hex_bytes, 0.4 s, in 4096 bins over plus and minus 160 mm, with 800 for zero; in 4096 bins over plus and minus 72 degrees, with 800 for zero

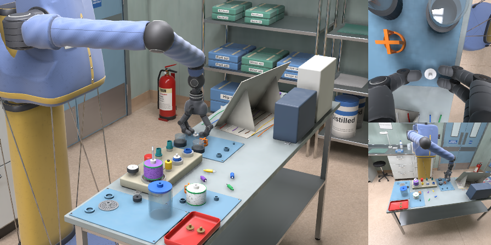R 52 1079 2469, 0 100 0, -86 0 50, 33, tips 0 -28 159, 15 27 160, -15 27 160. Base. Camera 1052, 0 38 92, 100 0 0

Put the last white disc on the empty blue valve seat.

800800800800800800D9680083F8008007B78018007BD800800800800
